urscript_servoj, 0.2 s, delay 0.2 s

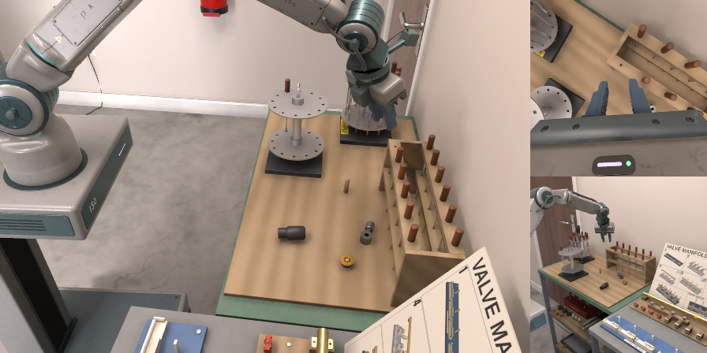R joints -11 43 -18 73 35 48 -52, 756 57 231, 36 23 -91, 53 -85 0, 30. Torso joints 541. Camera 554 -733 691, -4 79 -61, 100 5 0
servoj([-0.1889, 0.7556, -0.3071, 1.2730, 0.6053, 0.8372, -0.9075])
rq_move(186)
set_torso([0.541])

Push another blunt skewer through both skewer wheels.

servoj([-0.1087, 0.8845, -0.2907, 1.1348, 0.6225, 0.8463, -0.9130])
